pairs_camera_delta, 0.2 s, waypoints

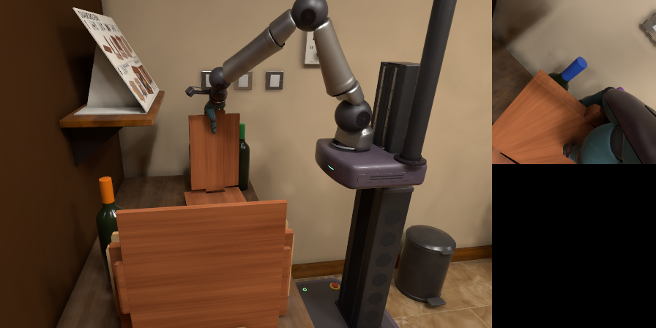R -132 -135 1241, 3 92 40, -34 -36 87, 8, tips 12 35 124, 26 57 125, 4 57 125, -13 57 122, -29 57 110. Base. Camera 631, 2 -93 -37

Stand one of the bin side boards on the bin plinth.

position x=-1 y=+6 z=+3 rotation rx=+0.0 ry=+0.0 rz=-0.1 grip=-8 thumb thumb_x=+3 thumb_y=+42 thumb_z=-24 index index_x=-6 index_y=-17 index_z=-8 middle middle_x=+1 middle_y=-12 middle_z=-7 ring ring_x=+1 ring_y=-8 ring_z=-3 little little_x=+0 little_y=-2 little_z=-1 | base forward=+0 left=+0 turn_left=+0.0
